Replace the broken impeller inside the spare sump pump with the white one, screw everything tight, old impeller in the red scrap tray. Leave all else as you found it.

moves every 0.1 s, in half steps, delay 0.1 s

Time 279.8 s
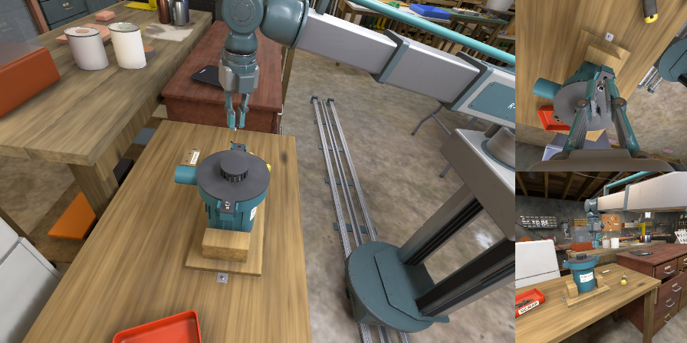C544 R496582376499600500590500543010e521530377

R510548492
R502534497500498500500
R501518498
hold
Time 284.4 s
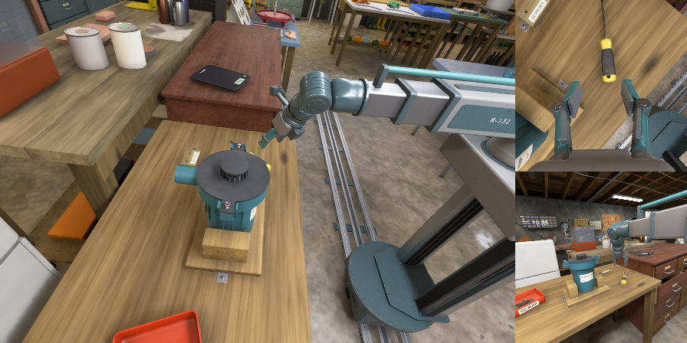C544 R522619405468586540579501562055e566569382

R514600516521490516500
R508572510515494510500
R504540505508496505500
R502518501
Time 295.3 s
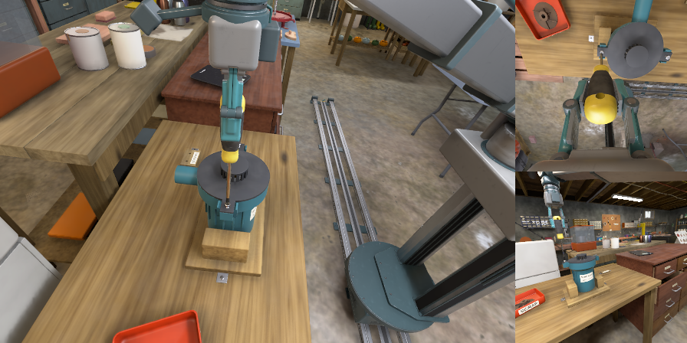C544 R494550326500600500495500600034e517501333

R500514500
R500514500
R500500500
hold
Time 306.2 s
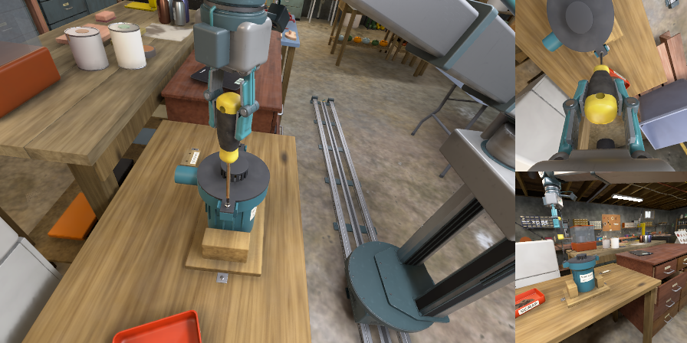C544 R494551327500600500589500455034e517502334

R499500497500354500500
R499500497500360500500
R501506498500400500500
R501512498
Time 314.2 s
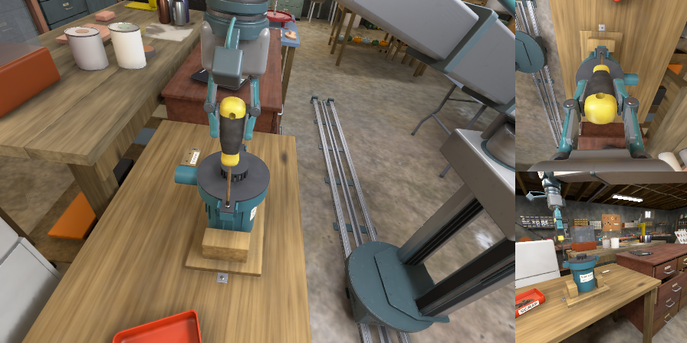C544 R495552327500600500402500519034e517503333

R498506499500650500500
R499504497500642500500
R501498498500600500500
R500492500500546500500
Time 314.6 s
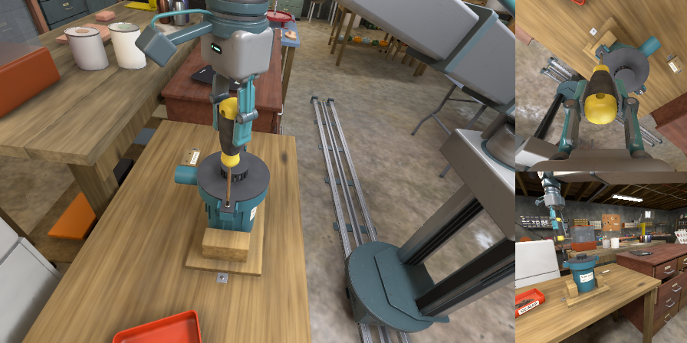C544 R495552326500600500444499583034e518503333

R502490501500472500500
R501492503498412499500
R502496501500374500500
R501500503500360500500
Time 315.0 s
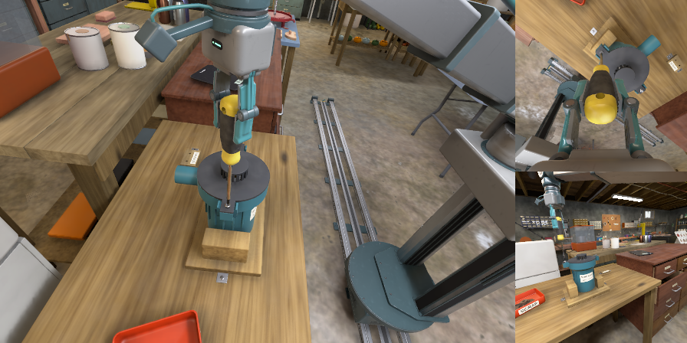C544 R495551327500600500420500560034e518502333

R501500503500356500500
R501500503500354500500
R499498502500354500500
R499498502500354500500
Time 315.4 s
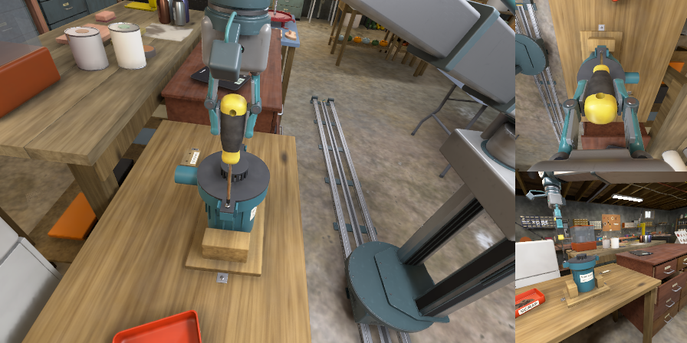C544 R495551327500600500402500479034e518502334

R499498502500354500500
R499500502500354500500
R499500502500354500500
R497500501500354500500
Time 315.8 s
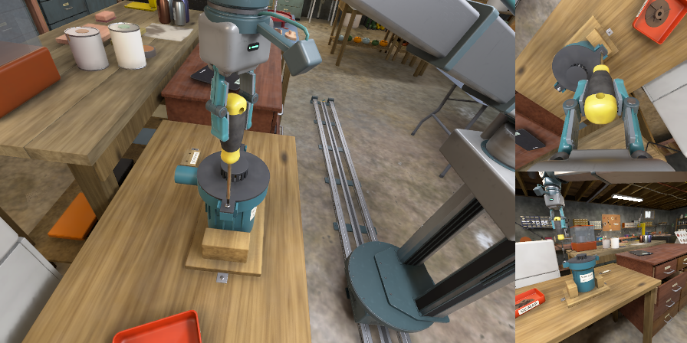C544 R495551327500600500451500413034e518502334

R497500501500354500500
R497500501500354500500
R497500501500354500500
R498498499500354500500
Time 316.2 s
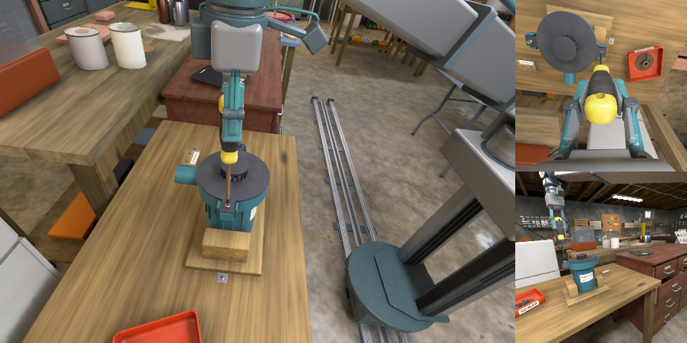C544 R494551327500600500534500406034e517502334

R500498496502352501500
R500500496502352501500
R498500499500354500500
R500500500500354500500
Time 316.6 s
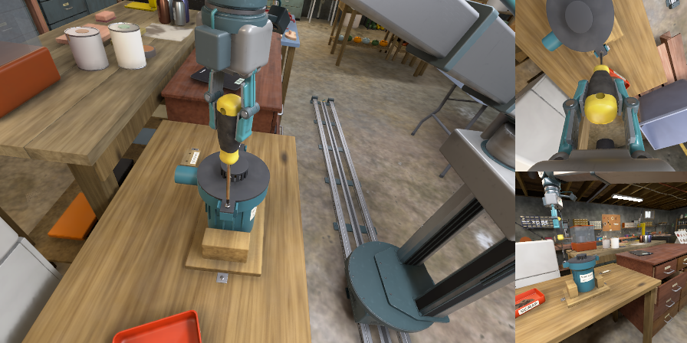C544 R494551327500600500594500465034e517502333

R501500498500354500500
R501500498500362500500
R499506497500402500500
R498512499500446500500
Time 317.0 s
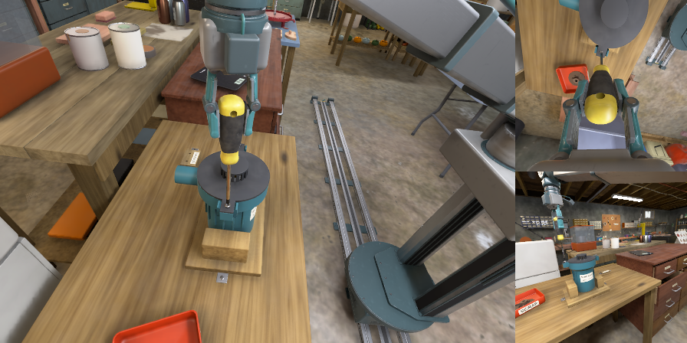C544 R494551327500600500591500541034e517502333

R500512500
hold
R500506500
hold
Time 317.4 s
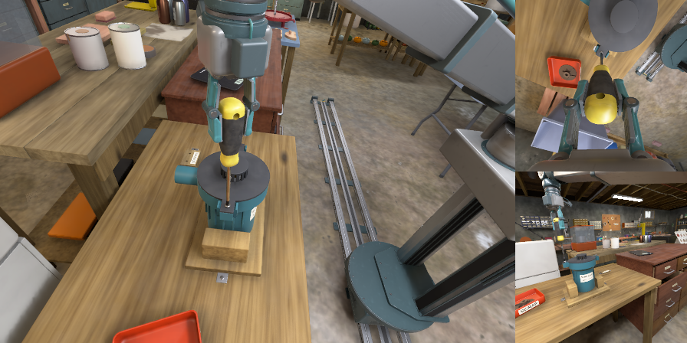C544 R494552327500600500587500549034e517503333

hold
R500506500500550500500
R499506502500596500500
R499506502500634500500
R499506502500644500500
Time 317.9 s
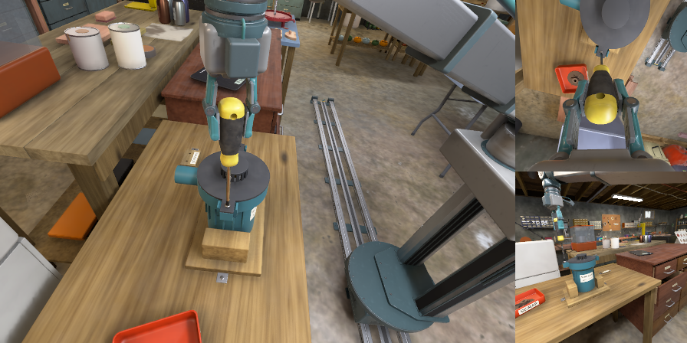C544 R494552327500600500600500510034e517503333

R499506502500648500500
R501506503500648500500
R501506503500650500500
R501506503500650500500
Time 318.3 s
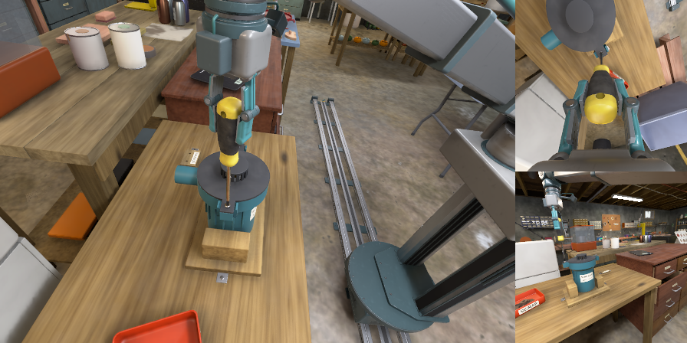C544 R494552327500600500573500431034e517503334

R502506501500650500500
R502506501500648500500
R502506501500648500500
R503506499500648500500
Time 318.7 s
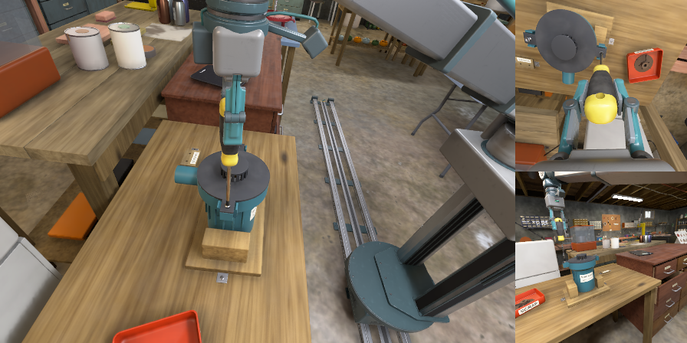C544 R494552327499600500506500400034e517503334

R503506499500650500500
R499506497501650498500
R499506497501650498500
R502506501498648499500
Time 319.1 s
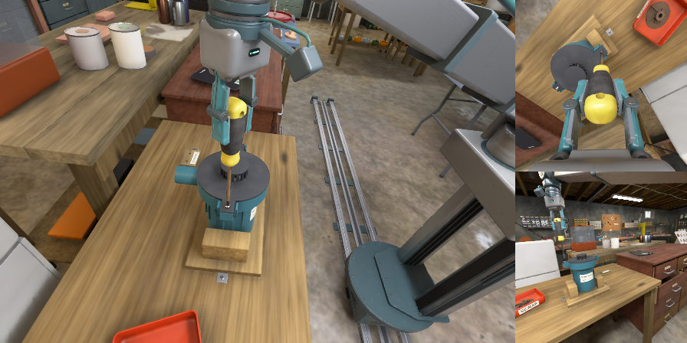C544 R495552327500600500421500438034e517503333

R501506498500648500500
R501506498500648500500
R498506496501648498500
R499506497500648500500
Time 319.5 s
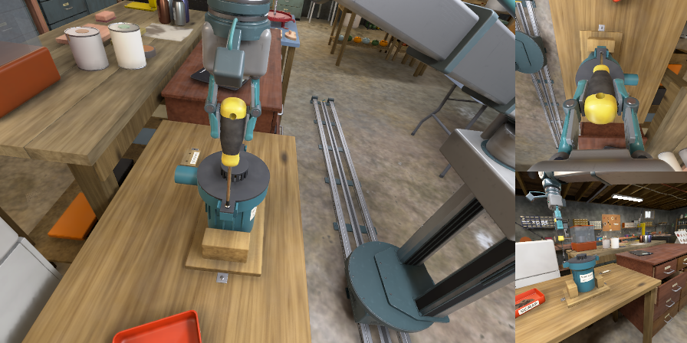C544 R495552327500600500402500519034e518503333

R499506497500650500500
R498504499500642500500
R498498499500602500500
R500492500500548500500
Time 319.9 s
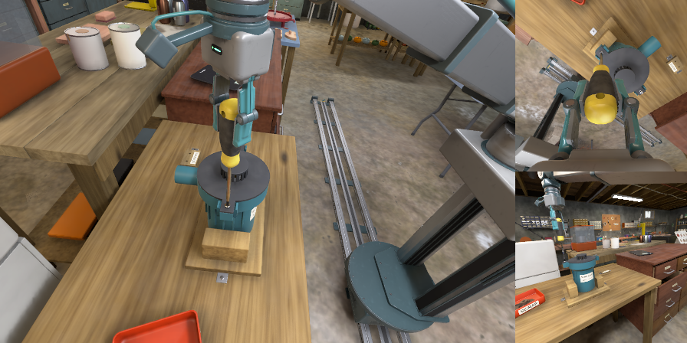C544 R494552326500600500444500583034e517503333

R500490500500472500500
R503492499500412500500
R502496501500372500500
R503500502500360500500
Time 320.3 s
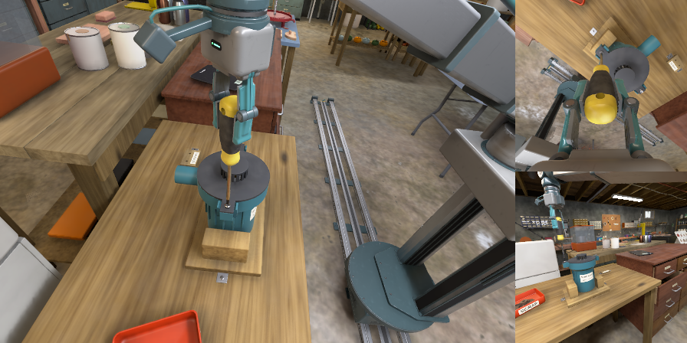C544 R495551326500600500420500560034e518502333

R500500504498356499500
R500500504498354499500
R501498503500354500500
R499498502500354500500
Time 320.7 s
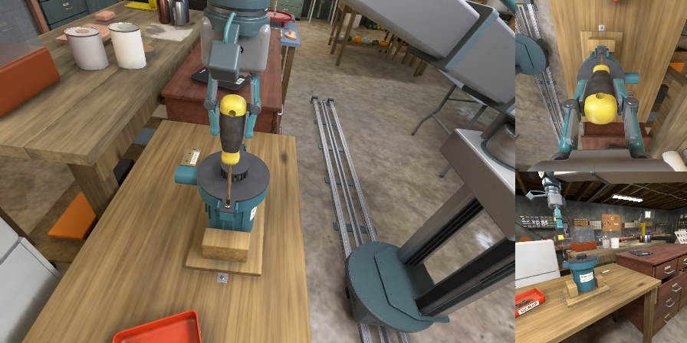C544 R495551327500600500402500479034e518502334

R499498502500354500500
R499500502500354500500
R499500502500354500500
R497500501500354500500
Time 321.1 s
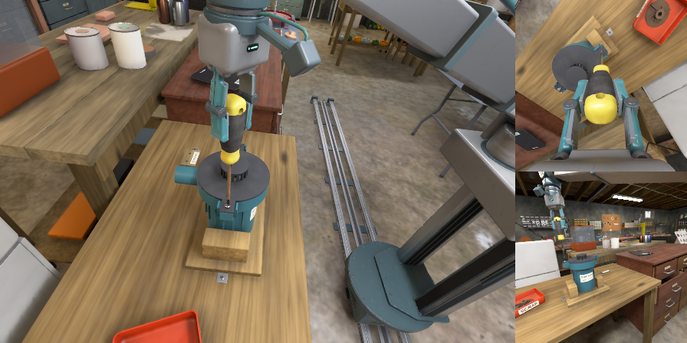C544 R495551327500600500452500413034e517502334

R497500501500354500500
R497500501500354500500
R498500499500354500500
R498498499500354500500
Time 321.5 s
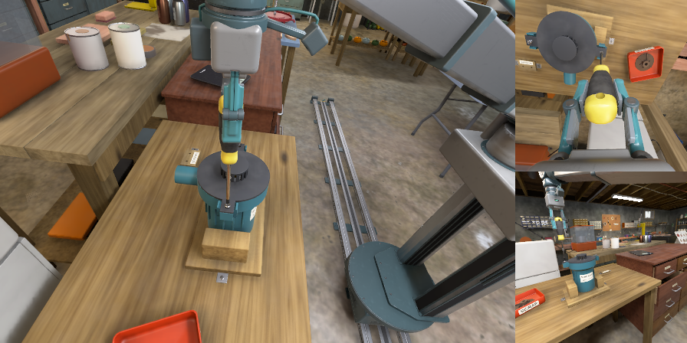C544 R494551327500600500524500403034e517502334

R498498499500354500500
R498500499500354500500
R499500497500354500500
R499500497500352500500
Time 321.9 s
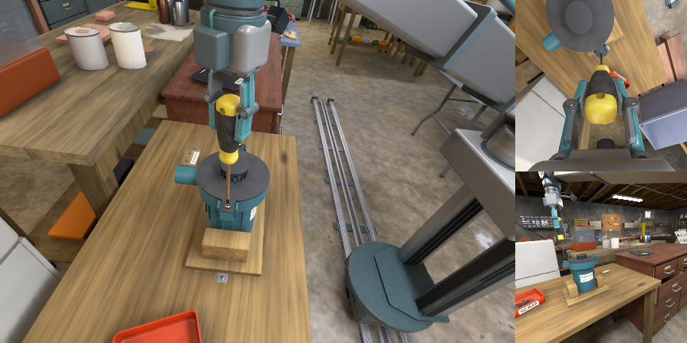C544 R494551327500600500593500464034e517502334

R499500497500352500500
R501500498500362500500
R501506498500402500500
R501512498500448500500
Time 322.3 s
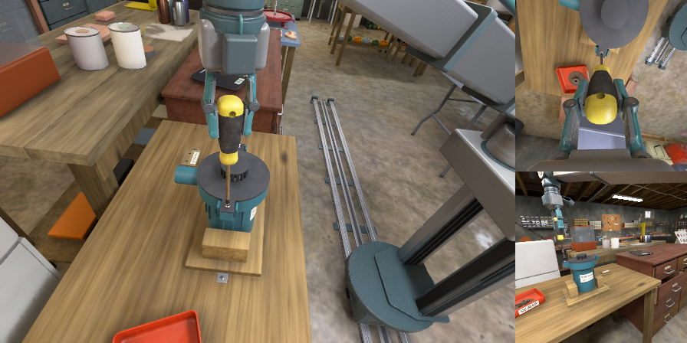C544 R494551327500600500594500535034e516502333

R500512500
R500508500
hold
R500506500500500500500
hold
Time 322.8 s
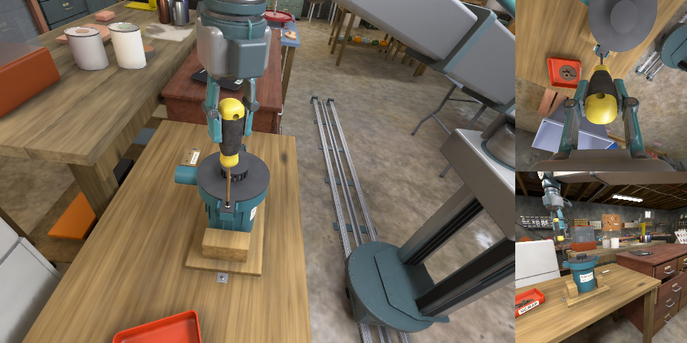C544 R494552327500600500587500549034e517503333

hold
R499506502500548500500
R499506502500596500500
R499506502500634500500
R499506502500644500500
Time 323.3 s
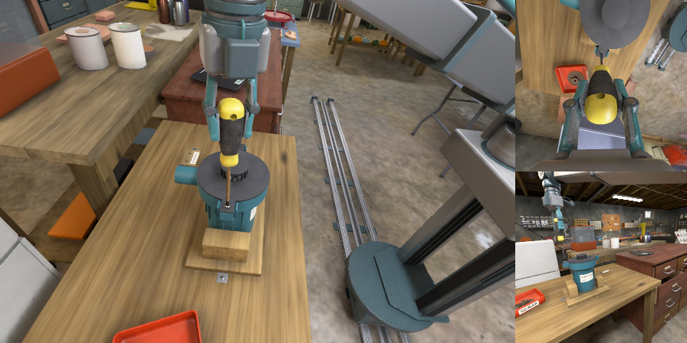C544 R494552327500600500600500509034e517503333

R499506502500648500500
R501506503500648500500
R501506503500650500500
R501506503500648500500
